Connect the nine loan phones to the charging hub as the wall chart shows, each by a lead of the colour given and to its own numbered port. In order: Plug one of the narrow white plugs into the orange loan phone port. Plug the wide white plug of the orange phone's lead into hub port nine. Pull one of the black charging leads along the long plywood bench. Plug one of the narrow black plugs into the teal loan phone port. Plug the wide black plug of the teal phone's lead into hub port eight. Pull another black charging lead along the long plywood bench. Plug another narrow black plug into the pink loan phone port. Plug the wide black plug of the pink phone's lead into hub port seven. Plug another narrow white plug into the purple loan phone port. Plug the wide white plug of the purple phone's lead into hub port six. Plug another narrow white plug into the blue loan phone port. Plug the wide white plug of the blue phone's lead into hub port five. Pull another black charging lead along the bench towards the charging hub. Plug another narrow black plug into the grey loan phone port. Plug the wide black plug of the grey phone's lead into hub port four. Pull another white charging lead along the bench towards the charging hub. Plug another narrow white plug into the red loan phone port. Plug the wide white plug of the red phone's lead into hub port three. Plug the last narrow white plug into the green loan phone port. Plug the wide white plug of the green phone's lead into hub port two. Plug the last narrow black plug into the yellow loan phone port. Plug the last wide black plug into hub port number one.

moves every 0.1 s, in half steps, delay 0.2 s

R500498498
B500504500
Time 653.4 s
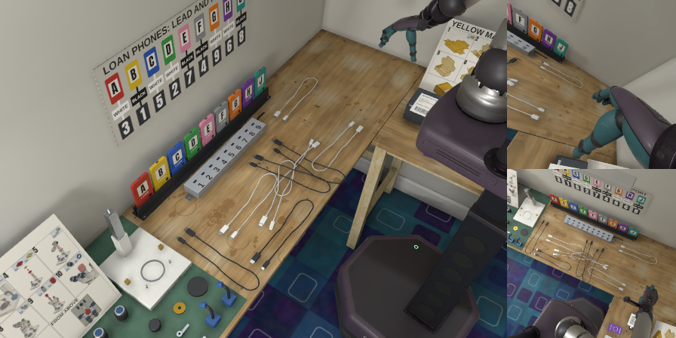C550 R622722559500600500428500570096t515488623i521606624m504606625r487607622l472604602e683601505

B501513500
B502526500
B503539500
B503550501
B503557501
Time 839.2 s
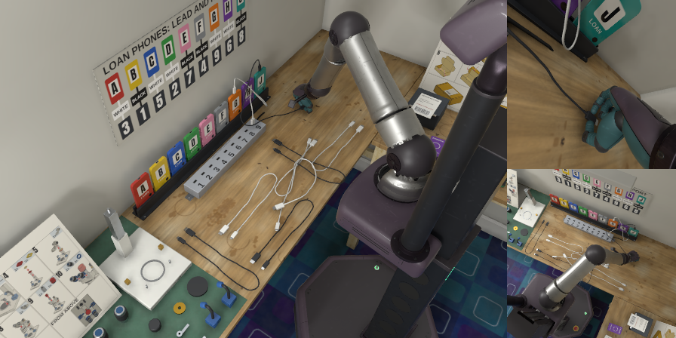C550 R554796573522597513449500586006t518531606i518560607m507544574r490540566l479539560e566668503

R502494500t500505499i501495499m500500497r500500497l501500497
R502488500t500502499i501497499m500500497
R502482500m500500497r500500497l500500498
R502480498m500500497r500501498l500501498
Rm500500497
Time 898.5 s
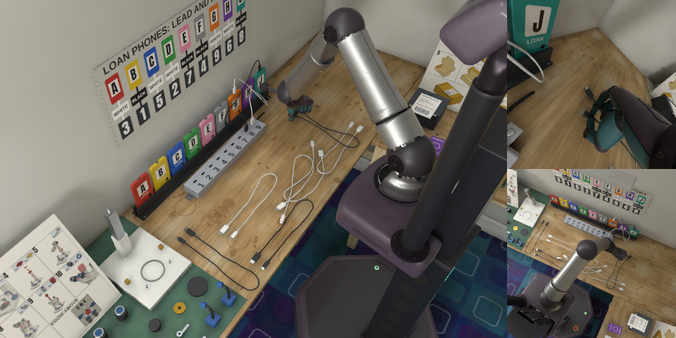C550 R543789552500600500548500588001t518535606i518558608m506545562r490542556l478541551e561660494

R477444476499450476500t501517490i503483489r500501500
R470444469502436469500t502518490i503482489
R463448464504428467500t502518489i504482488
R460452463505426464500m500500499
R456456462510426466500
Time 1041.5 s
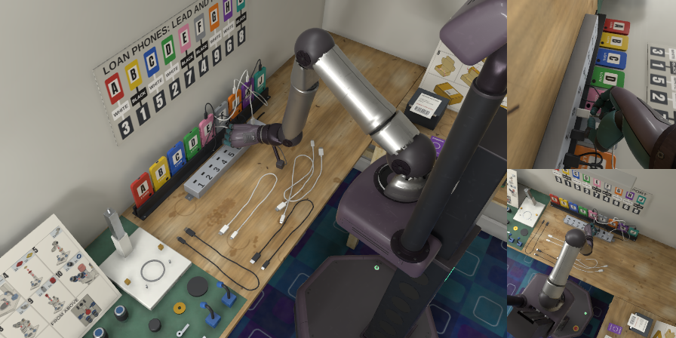C550 R486779520456550575411489456000t517537606i519553607m507544566r490542559l478540553e542667483

Rt501503499i501497499
Rt501502499i500498499m500500501r500500501
Rt501498500i500503500m500499505r500500503l501499503
Rt501495500i499509500m500500506r500499505l500499503
Rt501493502i499511501m500500504r500498507l501498506
R502498500t500494501i498510501m499500506
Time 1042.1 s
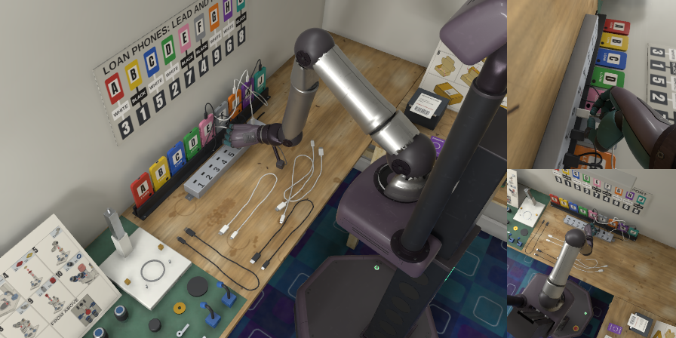C550 R486779520456549575411489456000t517536606i519554607m507544567r490543559l479541553e542667483

Rt500497500r500498503l500499504
Ri500501500r500500502l500500502
Rr500500501
Rr500500501
hold
R502496500i500499500
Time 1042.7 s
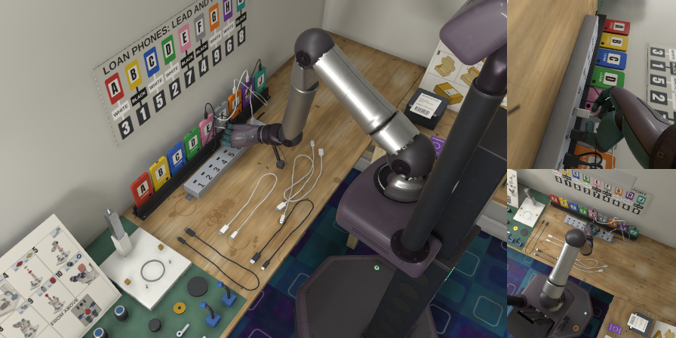C550 R486779520456549575411489456010t518529607i518565608m506544574r490540566l479539559e542667483

hold
R504494499
hold
hold
R502498500
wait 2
R510490480t500499500i500501500
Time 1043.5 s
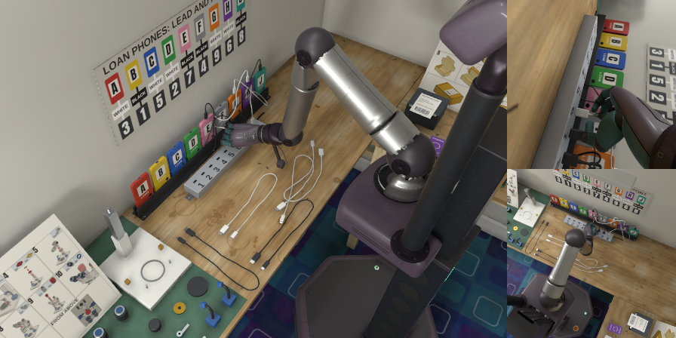C550 R486779520457549575411489456009t518529607i518564608m506544574r490540566l479539559e542667483

R519480460500502500500
R525470428495506497500
R527466405488514492500
R524468383477526488500
R519472366466538484500
R513478357456546484500
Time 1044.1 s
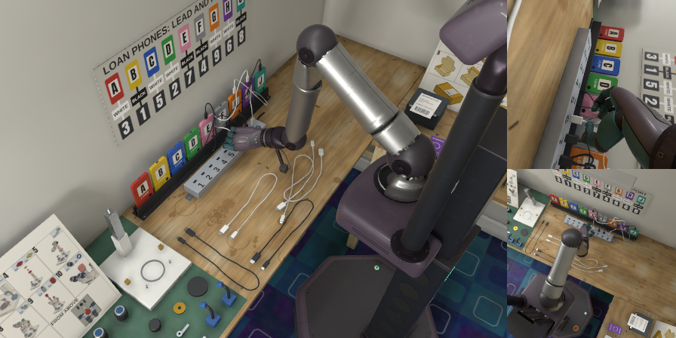C550 R489775511459552575410490458011t518528607i518565608m506544574r490540566l479539559e543661478

R511486353450552483500
R506492352444556486500
R502496351443558491500
R498500352440560495500
R497506356439560501500
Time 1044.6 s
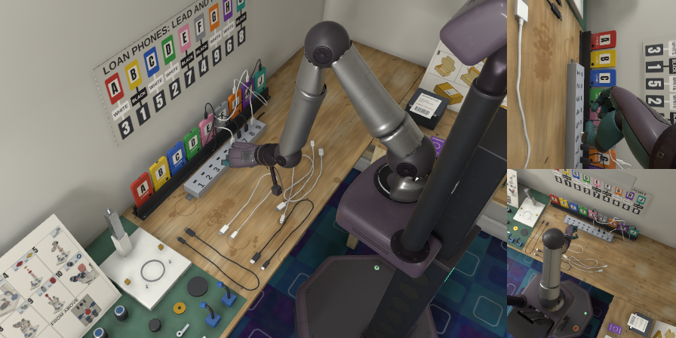C550 R492772483488575565401492491011t518528607i518565608m506544574r490540566l479539559e545647458

R496510360440562507500
R495516367441562511500
R494524375444560515500
R494534385448556518500
R496546407461546518500
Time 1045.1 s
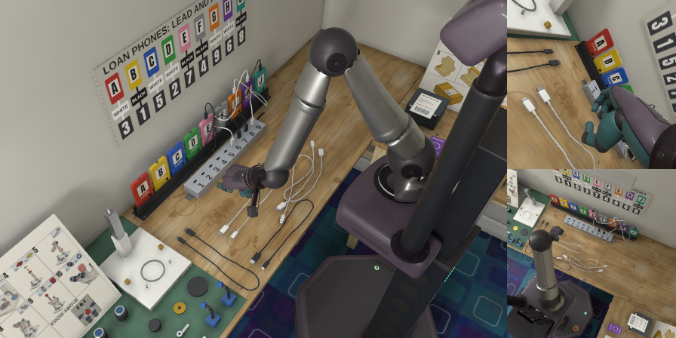C550 R492774452507596529406496535011t518528607i518565608m506544574r490540566l479539559e546644445

R499550431474532513500
R501538461485518509500
R502520481
hold
hold
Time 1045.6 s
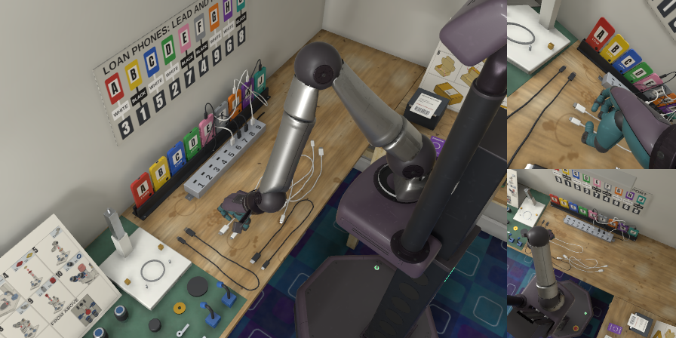C550 R491783433501600502421500562011t518528607i518565608m506544574r490540566l479539559e538651443

hold
hold
R503524506
R506546509
R506558509
R505552505
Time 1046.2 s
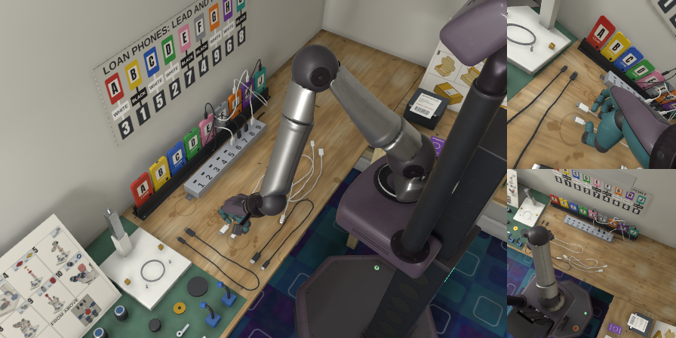C550 R491785432500600500422500562011t518528607i518565608m506544574r490540566l479539559e536652443

R504538501
R504526499
R504514497
R509506494
R516500489
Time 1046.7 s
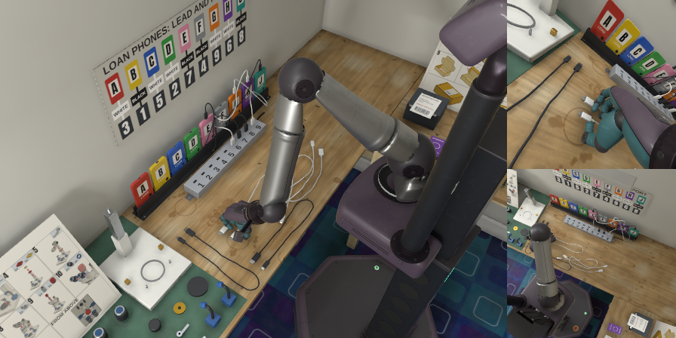C550 R491795433500600500422500562011t518528607i518565608m506544574r490540566l479539559e530660444

R525500481i499500500
R530498476
R532498476
R525498483
hold
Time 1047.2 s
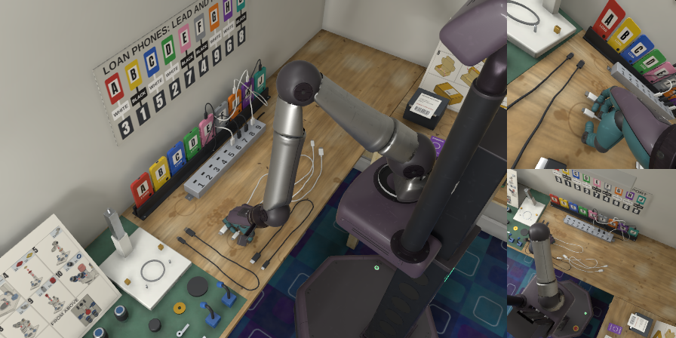C550 R494796431500600500422500562011t518528607i517565608m506544574r490540566l479539559e529661442

R502502502
R495504505
R493508507
R497508505
R500506502
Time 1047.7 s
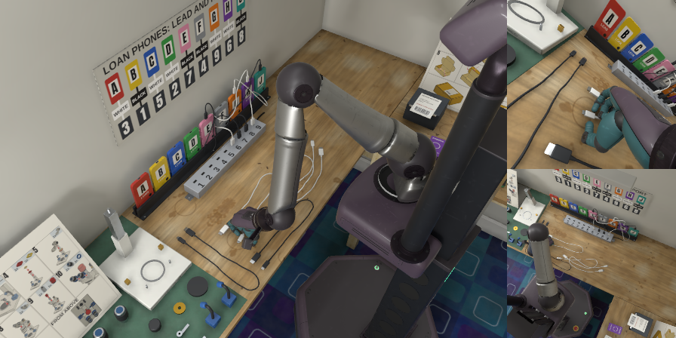C550 R496796429500600500422500562011t518528607i517565608m506544574r490540566l479539559e529661441

hold
R502502500
Ri500501500
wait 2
R502498500500488500500t499500500
R502496500500476500500
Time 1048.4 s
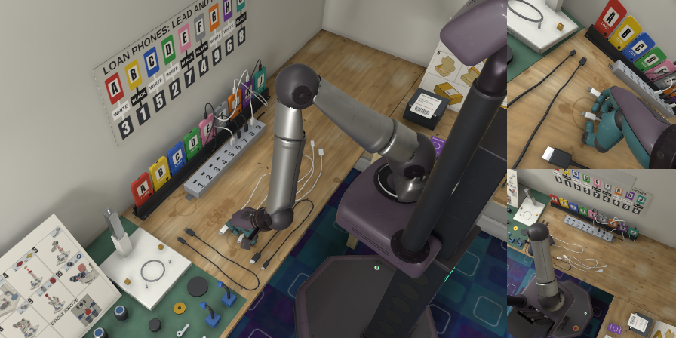C550 R496797430500600500422500563011t518528606i518565607m506544574r490540566l479539559e528662441

R502496500500468500500
R502496500500468500500i499501501
R502500500500476500500i500500501
R502502500
Ri500499500
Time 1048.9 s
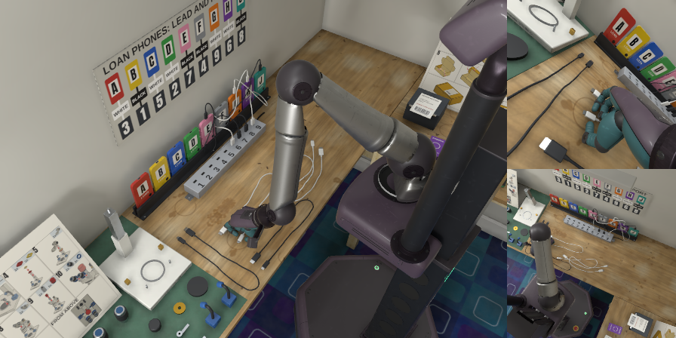C550 R496797429500600501413500549011t517528606i517566608m506544574r490540566l479539559e529661443

hold
R502502500
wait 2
Rt501505500i501495500
hold
R504502499
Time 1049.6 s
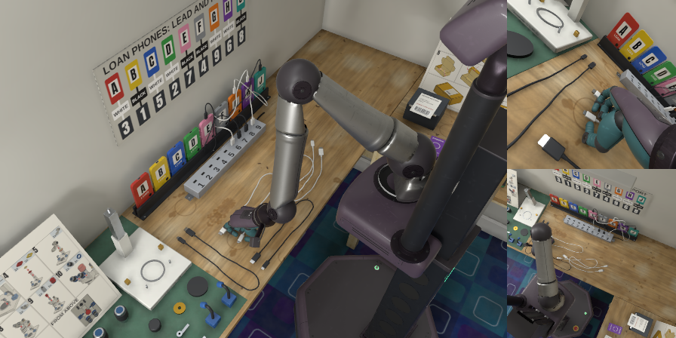C550 R495797430500600501411500545011t517528606i517565607m506544574r490540566l479539559e529661444

Ri500496501
Rt500501500i500496501
Rt500498500i500496500
Rt500496500i501495500
Rt500501499i500499499
Rt500505498i500497498m500500498r500500498l500500498
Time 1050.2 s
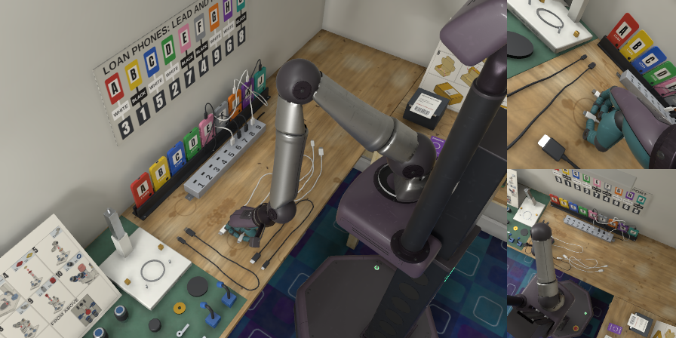C550 R495797429500600501411500545003t518533606i518558608m506544574r490540566l479539559e529661444

Rt501509497i501495497m500500497r500500497l501500497
R504498501r500500497
R504494501i501493497m500500497r500500497l501501497
R502486500t500507497m500500497r500500497
R502476500m500500497r500500497l500500498
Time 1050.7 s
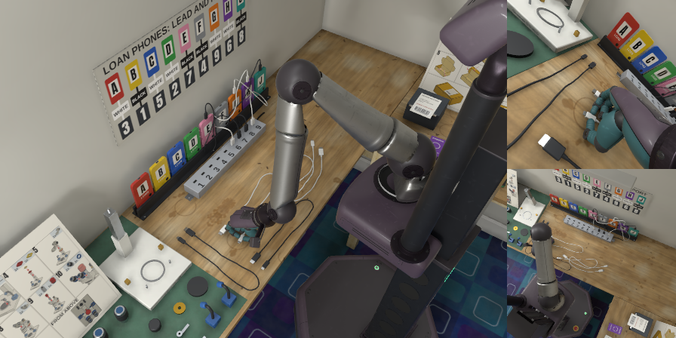C550 R495797429500600501411500545001t518534606i519557607m506544571r490540563l479539557e529661444

R502466500i501492496m500500497r500500497l500500498
R502458500
R502460500m500500497r500501497l500501498
hold
Rm500500497l500501498
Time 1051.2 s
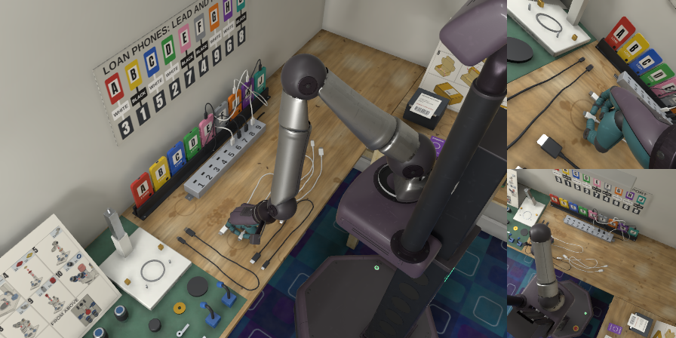C550 R496792429500600501411500546001t518534606i518557608m506544567r490540559l479540553e532657444

Rm500501498r499501499
hold
hold
R494472511510490500500t501512494i503488493r500502500
R484448521520480500500t502517490i504484489
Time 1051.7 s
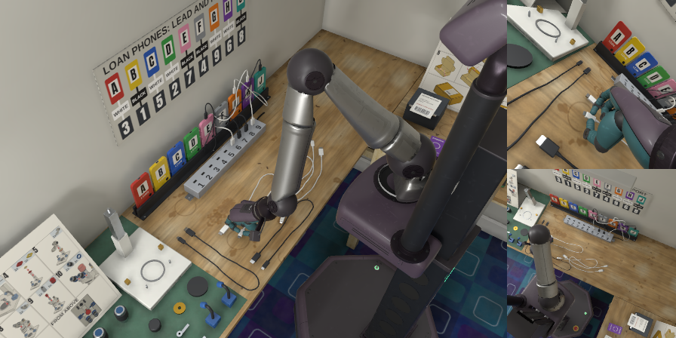C550 R496789429500600501411500545001t518534606i518557608m506545563r490541557l478541551e535654443

R468430537536464499500t502518490i504483489r500501499
R458426547547454499500t502519489i504482488l500501500e545454477
R448428557553448500500
R443430564556448504500
R440434569556446506500
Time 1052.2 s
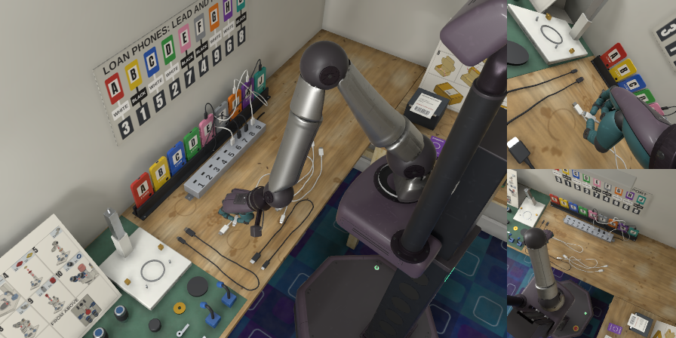C550 R490779436499598520404493526001t518534607i519557608m506545563r490543556l478542551e541647440

R438438571556446507500
R437442575557446509500
R435444578557446509500
R433444578557446509500
R433448576559446509500
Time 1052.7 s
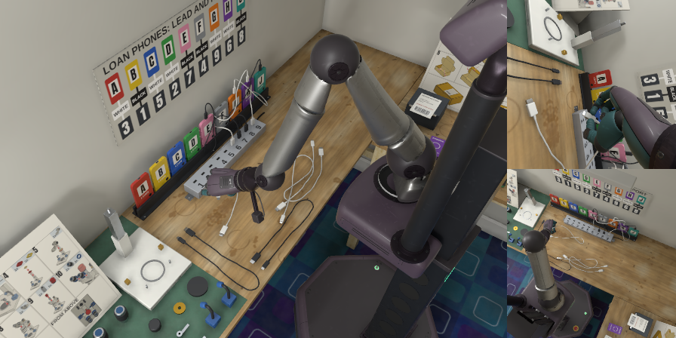C550 R476766452481583553402487484001t518534607i519556608m506545563r490543556l478542551e546643439

R435452576559446509500
R435456576557446509500
R437462575557444509500
R437466575557444509500
R437472573557444509500
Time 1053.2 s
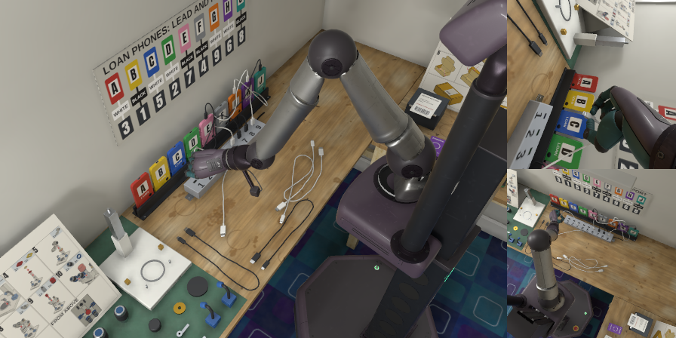C550 R461755468453555569416497445001t518534607i519556608m506545563r490543556l478542551e545644445

R437478573555446510500
R440490569549454509500
R443502564540464507500e476546554
R453514550527476503500e475544541
R464520535516488499500
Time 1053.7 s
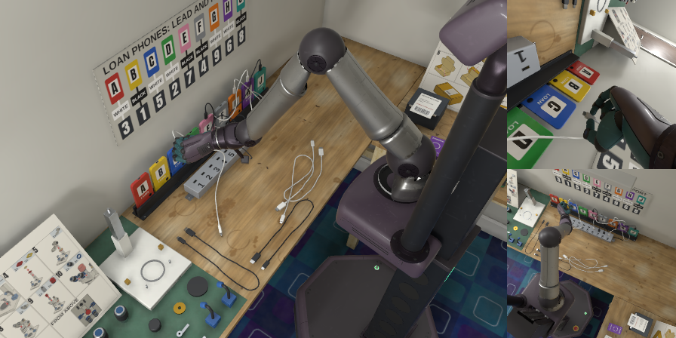C550 R447749482426526562441518422001t518534607i519556608m506545563r490543556l478542551e542650456

R481518520
hold
hold
hold
hold
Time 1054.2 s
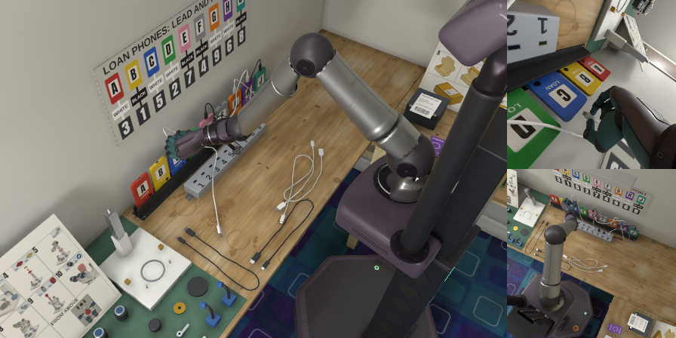C550 R441752488422520559447526420001t518534607i519556608m506545563r490543556l478542551e538656461

hold
hold
hold
hold
hold
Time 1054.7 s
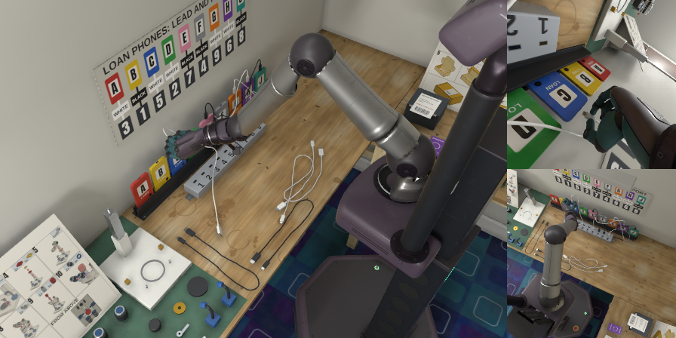C550 R441752488422520559447526420001t518534607i519556608m506545563r490543556l478542551e538656461

hold
hold
hold
R500498502498500502500
R500502502494500503500
